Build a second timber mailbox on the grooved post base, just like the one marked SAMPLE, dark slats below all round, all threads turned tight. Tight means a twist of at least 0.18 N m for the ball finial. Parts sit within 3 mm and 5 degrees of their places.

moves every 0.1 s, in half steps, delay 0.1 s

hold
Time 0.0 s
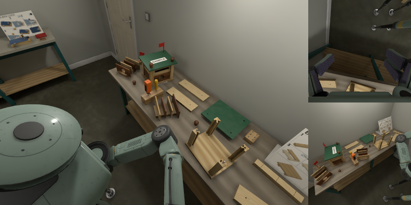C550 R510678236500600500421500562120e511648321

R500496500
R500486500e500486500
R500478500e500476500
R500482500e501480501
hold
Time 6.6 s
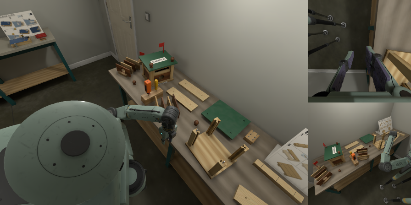C550 R517697348499600499583501556032e438673368

R508512611501520499500e463450472
R507512612501520499500e474442472
R508512613503520497500e485440476
R508512613503518497500e502456487
R508514613503518500500e518486505
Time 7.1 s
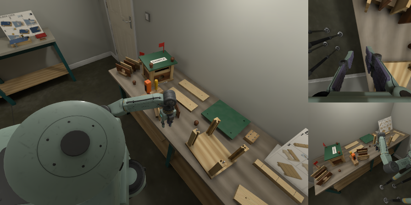C550 R519700378500600499592501540032e433660363

R508514611503520500500e526510516
R508512611504520499500e533518521
R508512611504518499500e538520522
R510514609501518499500e547516524
R510514606501518499500e552512523
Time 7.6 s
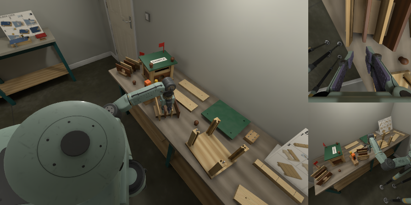C550 R521704408500600498597500523032e443664368

R508516584503516500500e543508517
R507516557503510500500
R505510531
R503504511503502500500
hold
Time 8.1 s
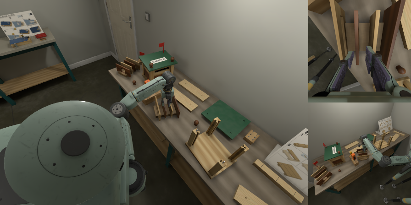C550 R522707421500600499599500515032e450666371

hold
R494496505
R488494511501498499500
R490498510
R494506505
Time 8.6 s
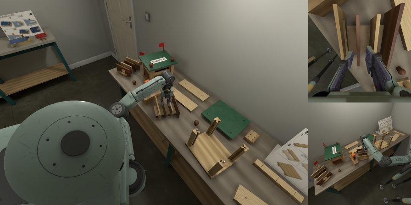C550 R520706423500600500599500515032e449666371

R497506503
hold
hold
R499516499501498501500
R499534499
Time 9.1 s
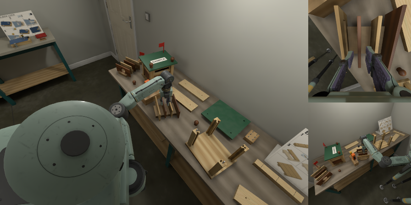C550 R520708423500600500599500516032e448667371

R500542500
R500538500e492514500
R500520500
hold
hold
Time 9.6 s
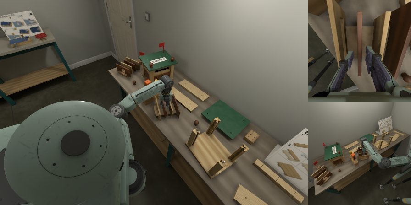C550 R520716423500600501599500516032e447670371

R500500500500500500477
hold
hold
hold
hold
hold
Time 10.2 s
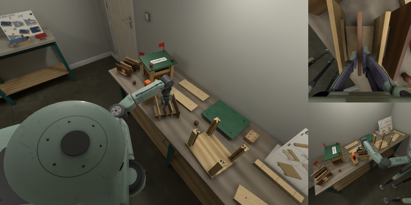C550 R520716423500600501599500516010e447670371

R500486500500500500497
R501462499
R504432496
R510410490500504500500e520454495
R525402479500508500500e529446492
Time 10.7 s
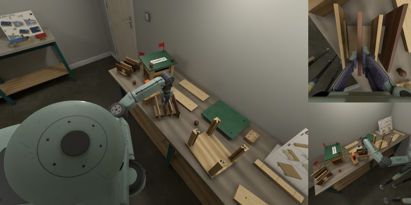C550 R521702422500600501599500515010e450664370

R539410466500512500500e536452494
R554428452500518500500e538464497
R568448441500524500500e544472500
R577462433499526501500e545478498
R577468433499526501500e548482498
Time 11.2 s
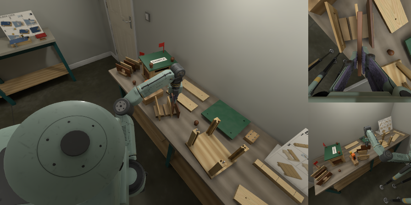C550 R536684408500600500600500497010e461654369

R577466433500526500500e554480499
R577466433500526500500e557482496
R577466433500526500500e562482493
R577466433499526499500e569490495
R575466434499524499500
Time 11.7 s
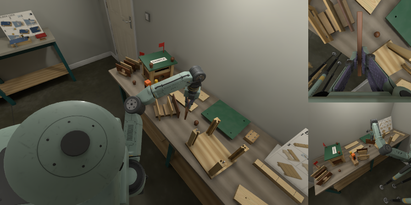C550 R558675389500600500596500472010e477649368

R578466431500526500500
R575468431500526500500
R578468431500526500500e576480472
R578472431500526500500e577480468
R578480431500526500500e577486465
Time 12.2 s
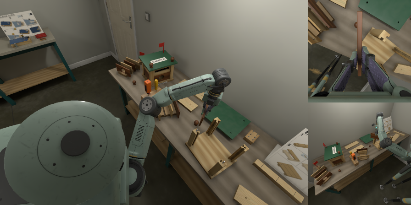C550 R579666371499600500586501450010e499645362

R574488424501526499500e570492467
R566494416501528499500e560496468
R551498408499528499500e547498474
R534500402499528499500e533498480
R524502395499528499500e527498482
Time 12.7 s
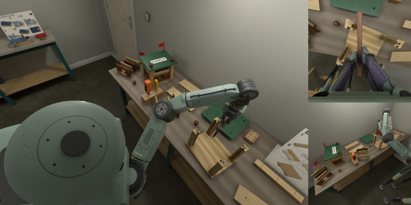C550 R595665347500600500570500429010e514644354

R520500393500528500500e529498478
R520500396500526500500e533496474
R520500393500528500500e538498470
R517502410500524500500e533500474
R510508438499516499500e522504485
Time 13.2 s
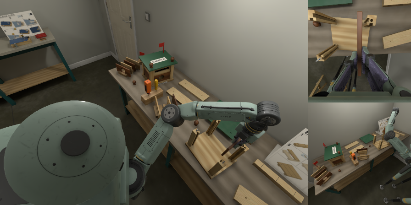C550 R600665319500600501550501413010e524643347

R507510466499508499500e510506493
R502506487
hold
hold
hold
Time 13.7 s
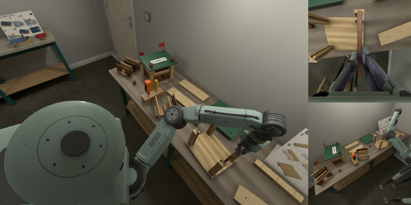C550 R601666314500600501547501412010e525643346

R503502503500500497500
R505502506502500496500
hold
R500500500501498499500
R499504499503498497500
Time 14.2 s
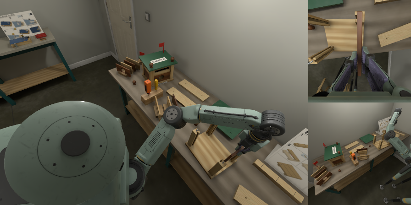C550 R601667315502600502548500412010e525644346

R497506497502500496500
R496508498502500496500
R497508500
R497506500
R499504499
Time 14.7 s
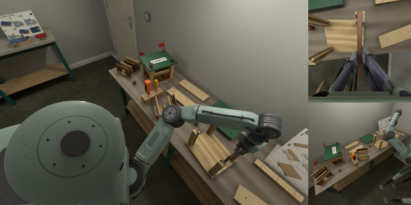C550 R601669314505600503548500412010e523644348

R500504500498500504500
R503504500497500506500
R504504502496500507500
R503504503497500506500
R501502501
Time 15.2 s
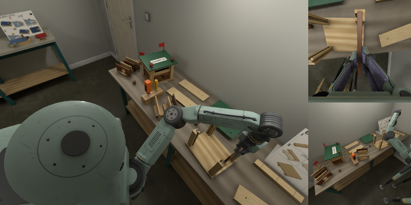C550 R601670315500600501548500412010e525645347

hold
hold
R500520500e498506507
R500544500e497516514
R501566501499500501500e495528521
R501580501e496538525
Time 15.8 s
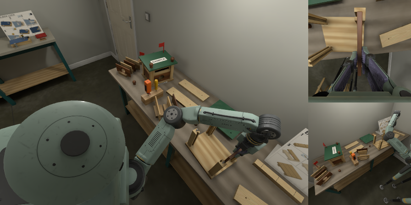C550 R601676315500600501548501412010e525649350

R500586500e496542525
R500584500e497540523
R500584500e497540520
R501584501e500540517
R500574500e500536514
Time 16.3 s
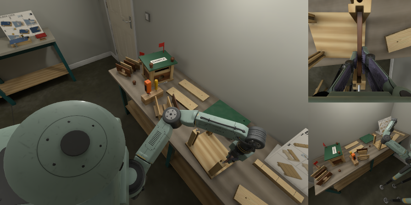C550 R602700315500600500548501412010e524661356

R500560500e495528513
R500542500
R500528500
R500512500
R500504500
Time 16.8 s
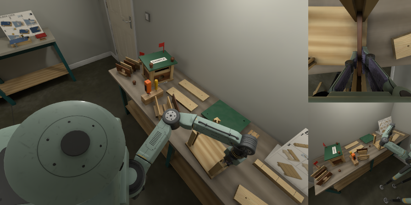C550 R602713315500600500548500412010e524666358

R500502500
hold
R500502500500500500522
hold
hold
hold
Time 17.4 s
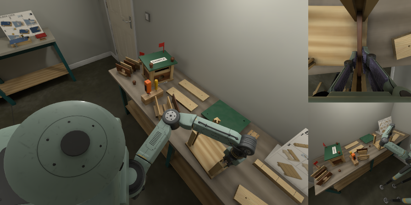C550 R602713315500600500548500412020e524666358

hold
hold
R500496500
R500474500
R498452504
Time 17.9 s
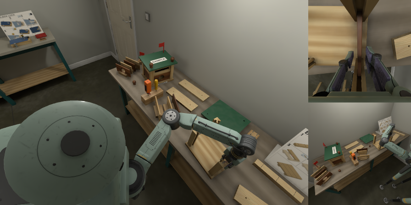C550 R602711315500600500548500412032e524665358

R487446527500492500500
R473452556500484500500e461474517
R463472577500476500500e444480528
R455490589500472500500e434494535
R454500594500472500500e431502535
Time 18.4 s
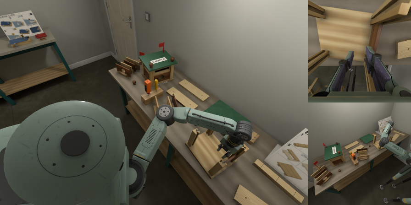C550 R594701331500600500562500421032e512660363

R454502594501472501500e434502529
R453502596501470501500e436502525
R452502598500470500500e436502522
R454502594500470500500e440504518
R454500594501470501500e447504514
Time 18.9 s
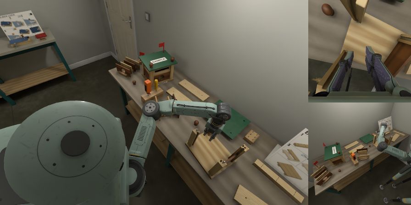C550 R581702357500600500581500442032e494661370

R454500594500472503500e450502511
R452502595500472500500e452502510
R454504594500470500500e455504507
R455506592500470500500e460502505
R453506596501470501500
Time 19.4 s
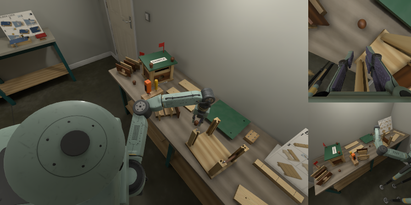C550 R568702383500600499594500467032e481662373

R452506598501472501500
R453508596500472500500e474506502
R453508596501470499500e480502502
R452506595503470500500e489502503
R454506594501472501500e499504501
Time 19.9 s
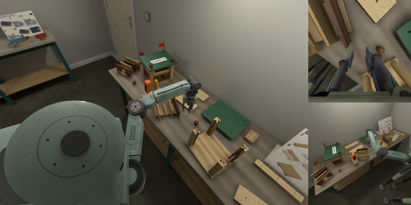C550 R555704410500600499600500494032e475664374

R455506592501472501500e501502499
R455508589501472499500e507502502
R468510566501478499500
R480514543503486500500
R494510520
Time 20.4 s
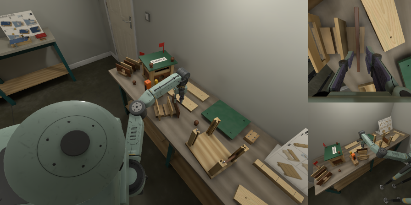C550 R545707430500600499599500516032e477665374

hold
hold
hold
R497518497
R495534494
